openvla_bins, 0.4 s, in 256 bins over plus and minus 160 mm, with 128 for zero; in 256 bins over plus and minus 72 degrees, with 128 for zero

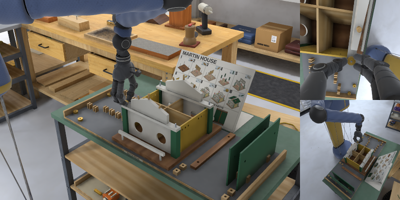R -104 -3 1601, 3 88 48, -62 39 -68, 16, tips 0 -18 176, 15 19 178, -15 21 178. Base. Camera 968, -3 -87 -49

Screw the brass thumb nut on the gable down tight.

129 129 126 130 194 165 0 128 133 126 128 125 127 128 123 126 128 128 128
